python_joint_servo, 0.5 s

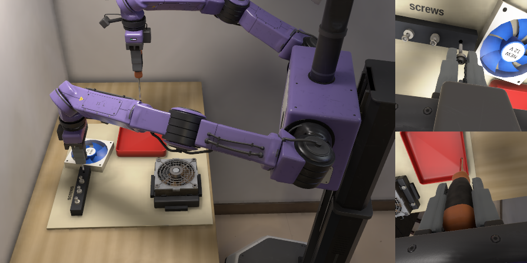R joints 115 16 82 59 -23 -127 -105, 586 -95 265, -1 1 -100, 24 -97 -1, 30. L joints 103 5 48 29 -17 -100 62, 683 171 93, 0 0 -100, 25 -97 0, 13. Torso joints 712. Camera 188 992 948, 14 -76 -64, -98 -20 2
right.servo_j([2.006, 0.285, 1.435, 1.029, -0.402, -2.225, -1.836])
right.gripper.move(0.030)
left.servo_j([1.794, 0.083, 0.838, 0.512, -0.297, -1.746, 1.086])
left.gripper.move(0.013)
torso.move(0.712)

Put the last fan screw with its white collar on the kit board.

right.servo_j([2.007, 0.284, 1.435, 1.028, -0.402, -2.225, -1.836])
right.gripper.move(0.020)
left.servo_j([1.769, 0.081, 0.828, 0.513, -0.312, -1.710, 1.070])
left.gripper.move(0.009)
